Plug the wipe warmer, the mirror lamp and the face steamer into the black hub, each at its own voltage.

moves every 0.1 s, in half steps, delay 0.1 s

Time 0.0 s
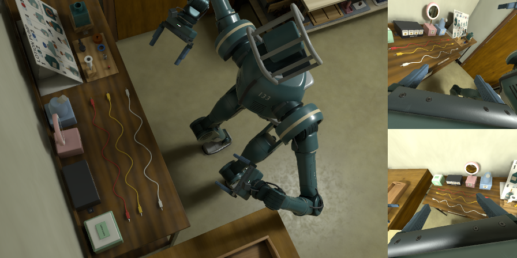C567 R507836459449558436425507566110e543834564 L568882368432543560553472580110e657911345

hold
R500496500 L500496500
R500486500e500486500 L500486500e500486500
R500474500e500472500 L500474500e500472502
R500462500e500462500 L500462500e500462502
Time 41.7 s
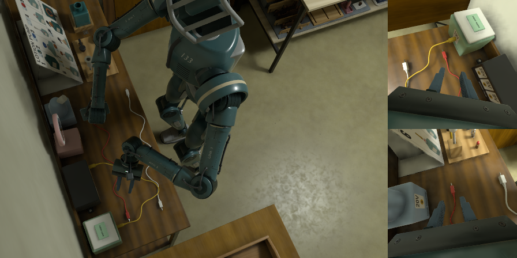C567 R434936451480582554594499535036e452867492 L476929355490581443401499516036e547873351

L507520459502464500500
L508522461502464498500
L508522463502468498500
L505522471502476500500
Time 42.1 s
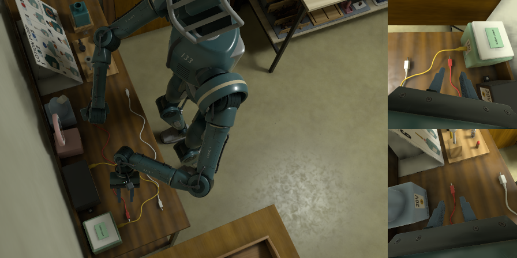C567 R434936451480582554594500535036e452867492 L478934346507582443401500487036e544876353

L504518481500484500500
L501514492500492500500
hold
hold
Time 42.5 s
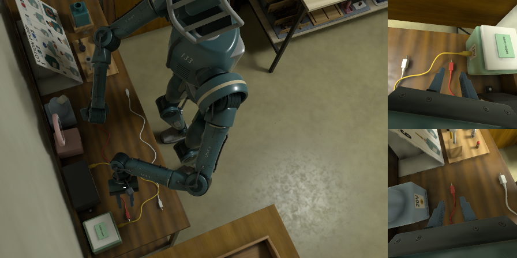C567 R434936451480582554594500535036e452867492 L478937343512582444402500480036e543877354

hold
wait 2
R499508506500500500492 L502510496500496500492
R496518515 L503520492500492500500
R491532527500502500500 L505534487500486500500
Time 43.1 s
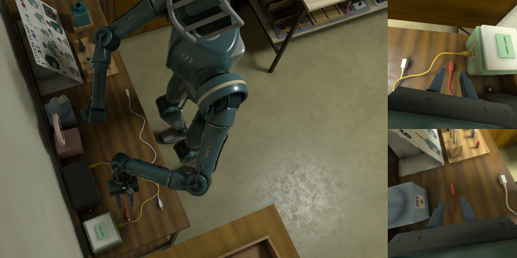C567 R434937451480582554594500535033e452868492 L478938343512582444402500479032e542877355

R488542534 L504546483500482500500
R490546535500502500500 L504548481500484500500
R489540531 L506540481500488500500
R493530523 L504528485
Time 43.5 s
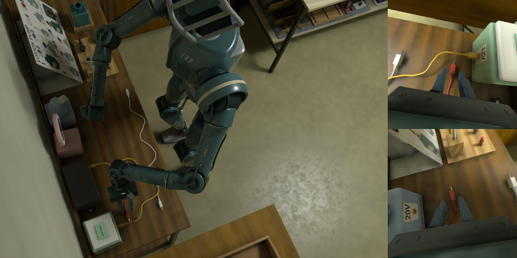C567 R432945458481582554594500534028e453871496 L479947339519582446405500468028e540880358

R496522515 L503520488
R497514508 L501512494
R498508504 L502506496
R498504502
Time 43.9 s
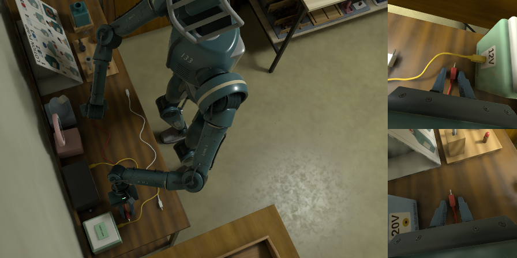C567 R431950461481582554594500534028e453873498 L480951337520582446406500465028e540881359

hold
hold
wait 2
R500500502500500500472 L500500500500500500472
hold
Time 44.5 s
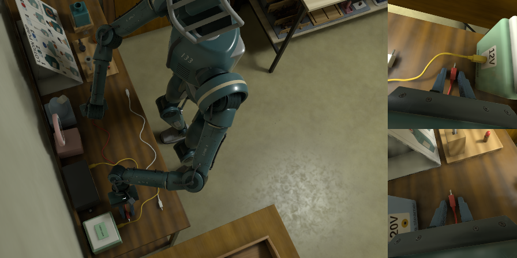C567 R431950462481582554594500534028e453873498 L480951337520582446406500466028e540881359

hold
hold
hold
hold
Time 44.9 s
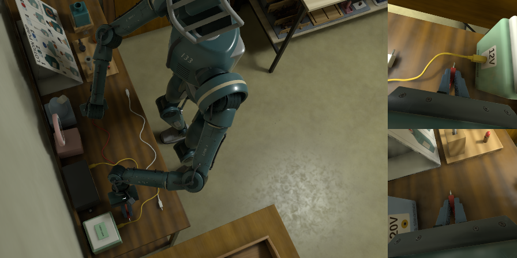C567 R431950462481582554594500534011e453873498 L480951337520582446406500466011e540881359

R500494498 L498494502
R501482494500498500500 L499482506500502500500
R503468488500492500500 L495468511500508500500
R504456481500486500500 L492454517500514500500
R505456475500480500500 L490456521500520500500
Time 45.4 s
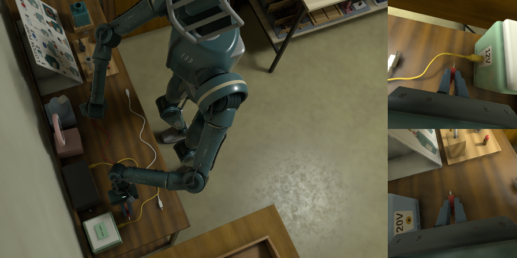C567 R431947460479582554593500536011e452872499 L480948338518582446405500468011e541880358

R507468471500474500500e491478491 L487468524500528500500
R507482469500468500500e494482487 L485484524500534500500
R508490465500464500500 L483490524500538500500
R508494465500464500500 L485494524498538500500
